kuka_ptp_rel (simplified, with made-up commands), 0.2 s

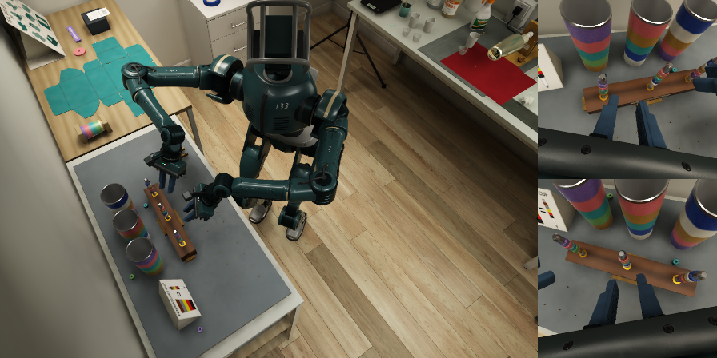R joints 111 53 -106 119 -107 74 72, 496 -210 199, 50 -3 -86, -4 -100 1, 26. L joints 95 17 -94 88 -99 47 21, 549 -88 192, 38 -55 -74, -82 -57 1, 25. Torso joints 359. Base. Camera 921 413 1287, -48 -24 -84, -44 90 -1

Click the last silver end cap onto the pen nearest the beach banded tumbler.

L: PTP_REL {A1 -1.10, A2 3.30, A3 0.57, A4 5.95, A5 -2.61, A6 -3.75, A7 0.21}
